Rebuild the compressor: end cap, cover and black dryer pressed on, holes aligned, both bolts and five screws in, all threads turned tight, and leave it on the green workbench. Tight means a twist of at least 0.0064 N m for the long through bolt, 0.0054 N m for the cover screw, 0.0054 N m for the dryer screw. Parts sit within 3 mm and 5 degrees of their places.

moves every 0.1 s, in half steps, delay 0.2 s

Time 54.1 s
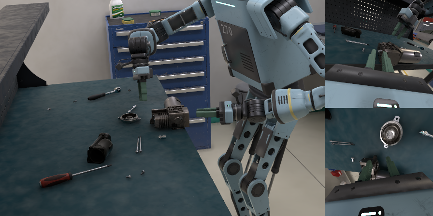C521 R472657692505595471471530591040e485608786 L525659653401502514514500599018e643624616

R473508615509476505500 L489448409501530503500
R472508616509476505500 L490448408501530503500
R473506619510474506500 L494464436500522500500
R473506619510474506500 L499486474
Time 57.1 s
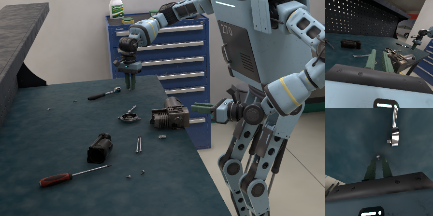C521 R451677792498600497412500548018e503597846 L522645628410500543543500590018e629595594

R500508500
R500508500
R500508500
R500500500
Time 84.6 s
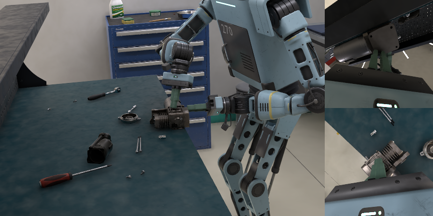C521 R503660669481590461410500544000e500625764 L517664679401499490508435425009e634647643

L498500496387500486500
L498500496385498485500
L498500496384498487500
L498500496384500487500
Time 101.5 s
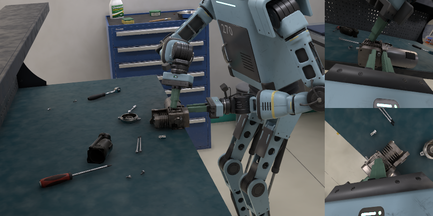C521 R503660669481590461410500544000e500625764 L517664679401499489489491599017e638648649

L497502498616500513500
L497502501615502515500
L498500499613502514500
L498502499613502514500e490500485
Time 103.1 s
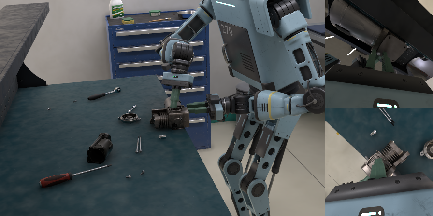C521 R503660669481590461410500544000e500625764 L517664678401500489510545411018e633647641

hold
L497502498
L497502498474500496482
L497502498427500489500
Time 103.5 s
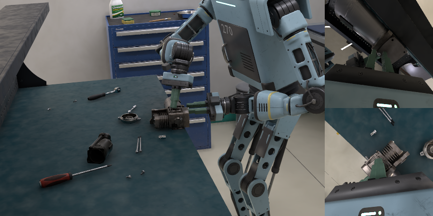C521 R503660669481590461410500544000e500625764 L517664678401499490509550414018e632647640

L497500498396500487500
L497500498387498486500
L497500498385498485500
L497500498385500485500
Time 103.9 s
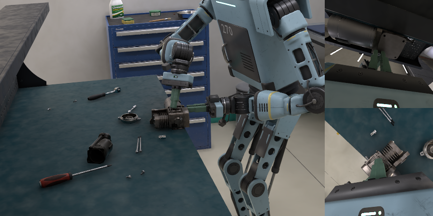C521 R503660669481590461410500544000e500625764 L517664679401500489511484402008e633647642

L497500498385500485500
L497500498385500485500
L497500498387500486500
L497500498387500486500e499502502
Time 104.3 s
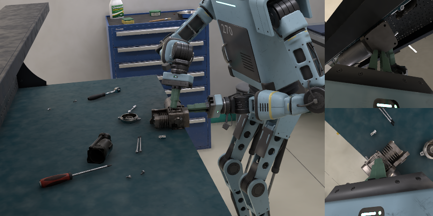C521 R503660669481590461410500544000e500625764 L517664679401500489505414450008e634647643

L497500498385500485500
L497500498385500485500
L497500498385500485500
L497500498385500485500
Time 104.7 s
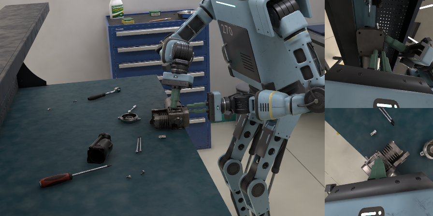C521 R503660669481590461410500544000e500625764 L517664679401500489496406533008e635647644

L497500498387500486500
L497500498387500486500
L497500498385500485500
L497500498385500485500
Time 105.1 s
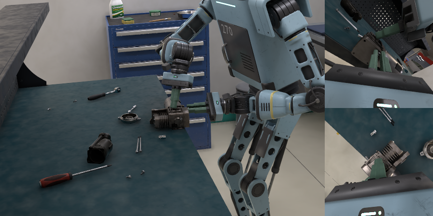C521 R503660669481590461410500544000e500625764 L517664679401500489490465593008e637648647

L497500498385500485500
L497500498387500486500
L497500498387500486500
L498500499385500485500
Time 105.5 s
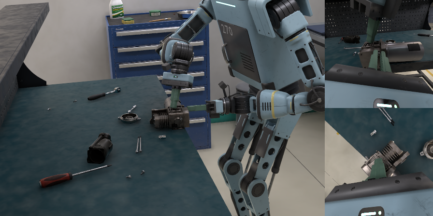C521 R503660669481590461410500544000e500625764 L517664679401500489491549587008e638648650

L498500499437500493510
L497500498530500504509
L497502498593500511500
L497502498613500514500
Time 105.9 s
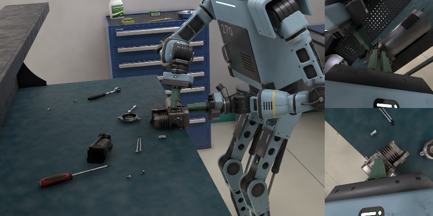C521 R503660669481590461410500544000e500625764 L517664678401500489493577563017e639648652

L497500501615500515500e486498473
L498500499615500515500
L497502498614500517500
L497504498615500515500
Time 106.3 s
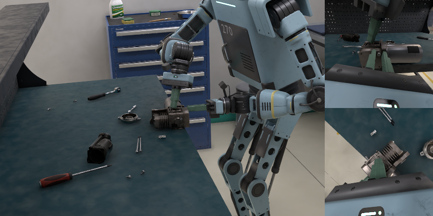C521 R503660669481590461410500544000e500625764 L517664679401500489489513599017e638648649

L497504501613502514500
L497502501613500514500
L497502498615500515500
L497502501615502515500
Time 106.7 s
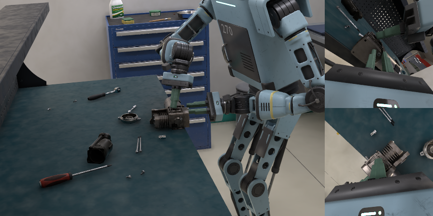C521 R503660669481590461410500544000e500625764 L517664678401500489492433573017e636647645

L497500501615502515500
L497500498615500515500
L497500498613500514500
L497500501613500514500
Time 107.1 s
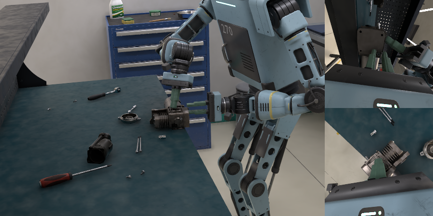C521 R503660669481590461410500544000e500625764 L517664678401500489502401484018e635647643

L497500501615500515500
L497500501615500515500e491500488
L497500498615502515500
L497500498614500517500
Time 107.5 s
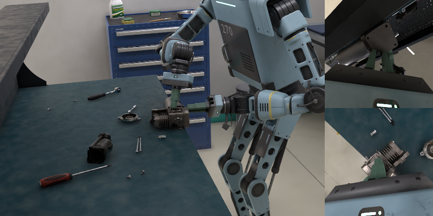C521 R503660669481590461410500544000e500625764 L517664678401500489509439421017e634647643

L497502498613500514500
L496502500615502515500
L497502498589500511500
L496504500542500504500
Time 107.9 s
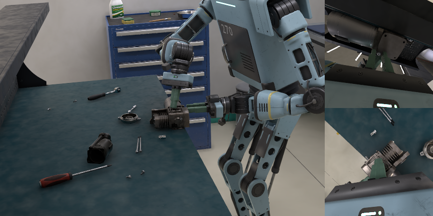C521 R503660669481590461410500544000e500625764 L517664678401500489510522403018e633647641

hold
hold
L496500500452502495482
L496500500404502489500
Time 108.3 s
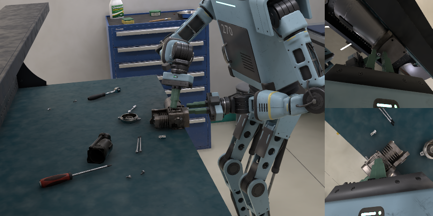C521 R503660669481590461410500544000e500625764 L517664678401500489510550414018e633647641

L497500498386500488500
L497500498384500487500
L497500498385500485500e499500502
L497500498385498485500
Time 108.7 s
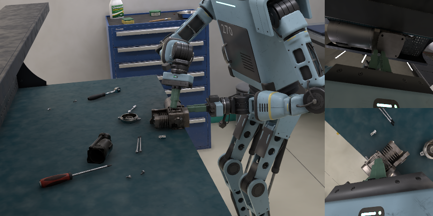C521 R503660669481590461410500544000e500625764 L517664679401499490510474404008e634647642

L497500498384500487500
L497500498384500487500
L497500498384500487500
L497500498385500485500
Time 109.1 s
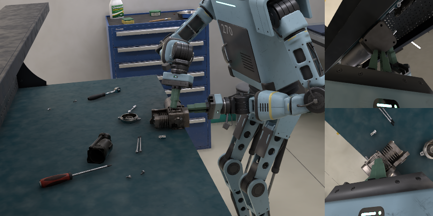C521 R503660669481590461410500544000e500625764 L517664678400499490506414449008e634647642

L497500498386498488500
L497500498386500488500
L497500498385500485500
L497502498385500485500
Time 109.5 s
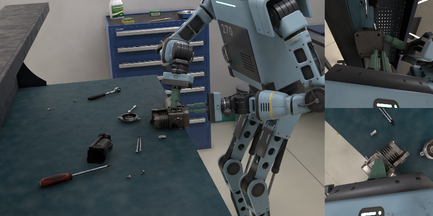C521 R503660669481590461410500544000e500625764 L517664678401499490496410543008e636647645

L498502499387500486500
L498502499386500488500
L498502499385500485500
L497502498385500485500
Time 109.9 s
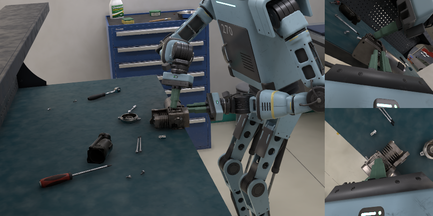C521 R503660669481590461410500544000e500625764 L517664679401500489490464593008e637648648

L498502499387500486500e504500512
L498502499387500486500
L498502499384500487500
L498502499401500487510
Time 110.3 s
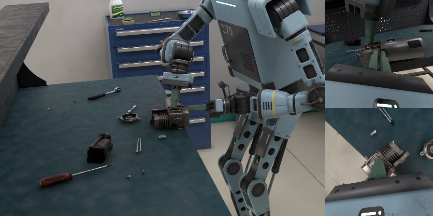C521 R503660669481590461410500544000e500625764 L517664679401500489491558581008e640648653

L498502499482500499509
L497500498567502509500
L497500498606502514500
L498498499615500515500
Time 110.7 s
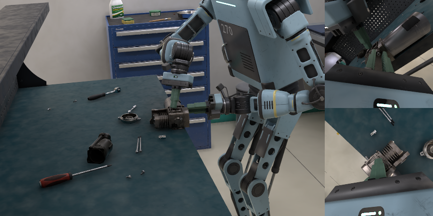C521 R503660669481590461410500544000e500625764 L517664679401499490493577563017e641648655

L497502498616500513500
L498502499616502513500
L497502498615502515500
L496500500613500514500
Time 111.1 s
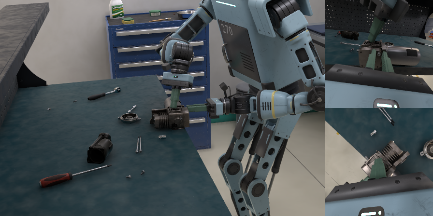C521 R503660669481590461410500544000e500625764 L517664678401499490490491599018e638647648

L496502500614500512500
L497502501616502513500
L497502501615502515500
L497502498615502515500
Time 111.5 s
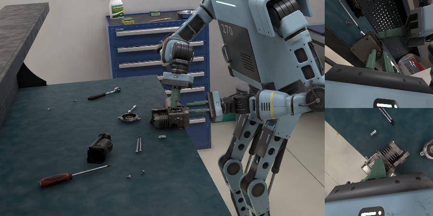C521 R503660669481590461410500544000e500625764 L517664678401500489494418557018e636647646

L497502498615502515500
L496502500613502514500
L496500500613502514500
L497500501616502513500
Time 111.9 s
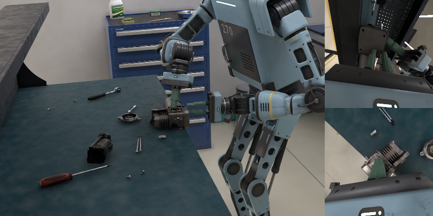C521 R503660669481590461410500544000e500625764 L517664678401499490503401484017e635647644

L496500502615502515500
L497500501615500515500
L496500500615502515500
L497500498613502514500
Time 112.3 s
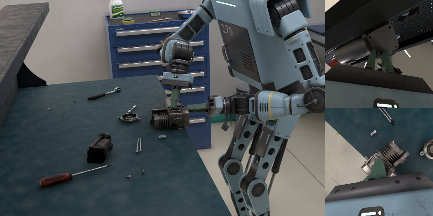C521 R503660669481590461410500544000e500625764 L517664678401499489510458410017e634647642

L497502498613502514500e491500488
L496502500607502512500
L496504500568500508500
L496502500524500503500
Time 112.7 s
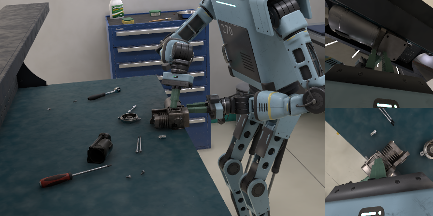C521 R503660669481590461410500544000e500625764 L517664678401499490509540409018e632647640

hold
L497502498
L497502498492502498482
L497502498453500493500
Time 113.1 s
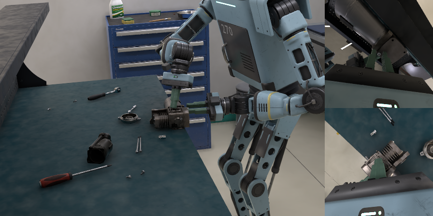C521 R503660669481590461410500544000e500625764 L517664679401499489509550414018e632647640

L497502498412500487500
L497502498393500485500
L497502498385500485500
L497502498383500486500
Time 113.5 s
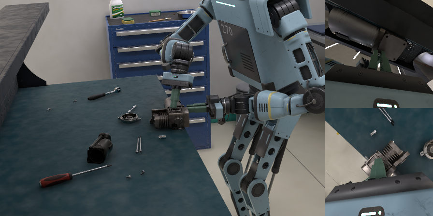C521 R503660669481590461410500544000e500625764 L517664679401500490510497401009e633647641

L497502498385500485500e499500502
L497502498385500485500
L497502498385500485500
L497502498384500487500
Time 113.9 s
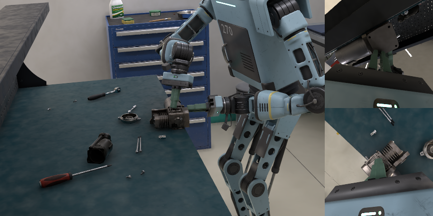C521 R503660669481590461410500544000e500625764 L517664679401500490506422438009e634647642

L497502498384500484500
L497502498385500485500
L497502498385500485500
L497502498385500485500
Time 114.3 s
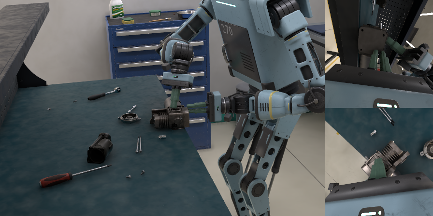C521 R503660669481590461410500544000e500625764 L517664679401500489499400510009e635647643

L497502498387502486500
L497502498385502485500
L497502498385500485500e502502504
L497502498385500485500
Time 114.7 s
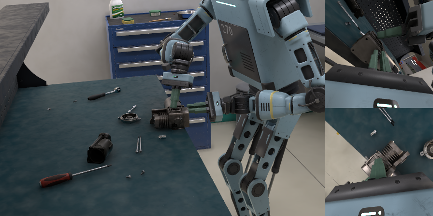C521 R503660669481590461410500544000e500625764 L517664679401500490491453588009e636647646

L497502498385502485500
L497502498387502486500
L497502498387500486500
L497502498385500485500
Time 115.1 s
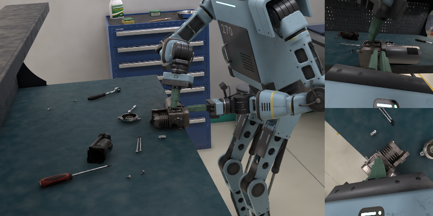C521 R503660669481590461410500544000e500625764 L517664679401500490490527596008e637648647

L497502498396502487510
L497502498472500497509
L497500498560500508500
L497500501607502512500
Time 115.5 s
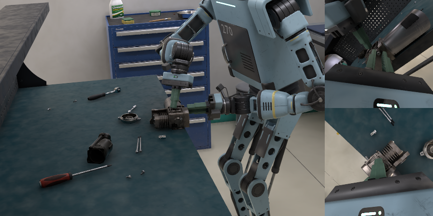C521 R503660669481590461410500544000e500625764 L517664678401500489494583555017e639648651

L497500501617502514500
L497502498616500513500
L497502498616500513500
L497502498616500513500
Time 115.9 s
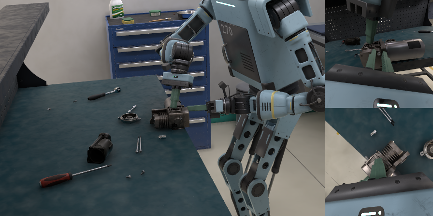C521 R503660669481590461410500544000e500625764 L517664678400500490490526596018e637648648

L496502500615500515500
L496504500613500514500
L496504500614502512500e489498484
L496502500616502513500
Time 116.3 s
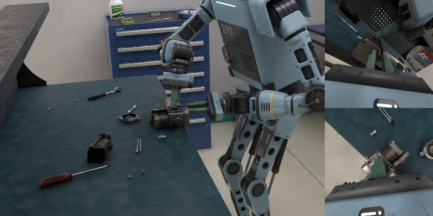C521 R503660669481590461410500544000e500625764 L517664678401499489492434575017e636647645

L496502500616500513500
L496502500615500515500
L497502501615500515500
L497500501615502515500
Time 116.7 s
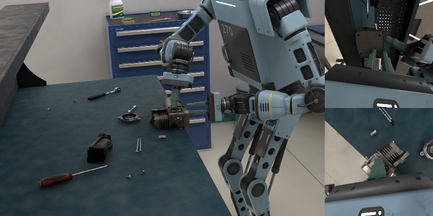C521 R503660669481590461410500544000e500625764 L517664678401500489500400498018e634647643

L496500500615502515500
L496500500613502514500
L496500502613500514500
L497502498616500513500e492500490
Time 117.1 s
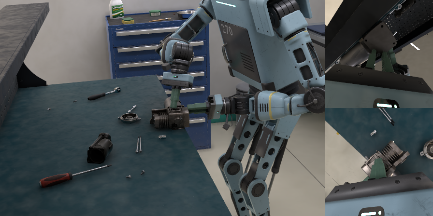C521 R503660669481590461410500544000e500625764 L517664678401499490508437422018e634647642

L497502498616500513500
L497502498613502514500
L497504498608502514500
L497504498572500508500
